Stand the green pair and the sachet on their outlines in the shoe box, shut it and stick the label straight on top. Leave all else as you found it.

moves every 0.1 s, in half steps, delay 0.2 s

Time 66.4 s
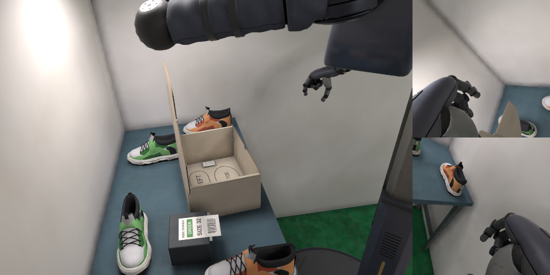C531 R599630523489599508423486562037t515511624i515583625m506544574r490540566l479539559e696550504 L482545491492599506574510434055t515503625i515409626m506457575r490460566l479461560e475530399

L442538424494518495500t500490500i500511500
L444542425492516497500t500490500i500504500
L446544426492514497500t500491500i500505500e512504408
L447548427492514497500t500492500e515500414
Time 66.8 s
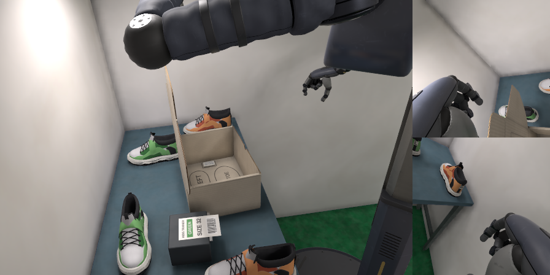C531 R599630523489599508423486562037t515511624i515583625m506544574r490540566l479539559e696550504 L470552475497600501564503423037t515491625i515422626m506457575r490460566l479461560e475534378

L447550427494514495500t500495499i501511498m500500499r500500499
L450552427494514495500t500500499i500501500r500499500
L453556427492512497500t500495499i500504499r500499500
L459560429492514497500t500499500i500496500r500500501
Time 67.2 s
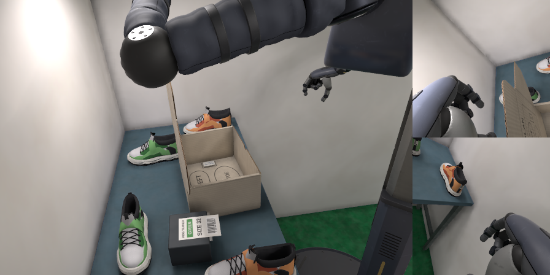C531 R599630523489599508423486562037t515511624i515583625m506544574r490540566l479539559e696550504 L459562460500600497557497418025t515482625i515427625m506457574r490460566l479461560e478534364

L465564431494514495500i500497500m500500501
L470568434492514494500
L474574435492516494500
L478578436492516494500
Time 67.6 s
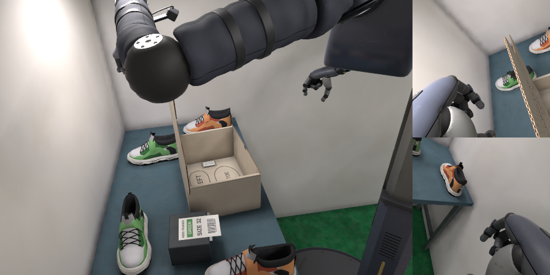C531 R599630523489599508423486562037t515511624i515583625m506544574r490540566l479539559e696550504 L450575444502600491547491412024t515480624i516427625m506457574r490460566l479461560e483534351

L483578437490514493500r500500499
L484580438489514494500
L484580438489514494500
L483576437489514494500
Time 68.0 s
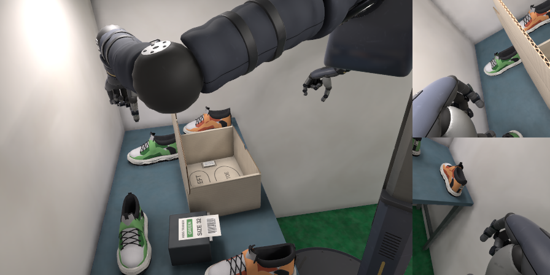C531 R599630523489599508423486562037t515511624i515583625m506544574r490540566l479539559e696550504 L445594428506598483535482408025t515481624i516426625m506457575r490460566l479461559e488536344

L481576435488512496500
L478576436488512499500e500508503
L476576436488512499500
L476572442490510497500
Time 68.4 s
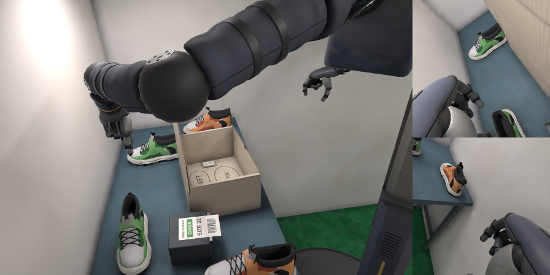C531 R599630523489599508423486562037t515511624i515583625m506544574r490540566l479539559e696550504 L441612413508596474525473407025t515481624i516426625m506457575r490460566l479461559e489539344

L482574448491510498500
L483568459492508501500
L489560472493506500500
L493544482496504499500
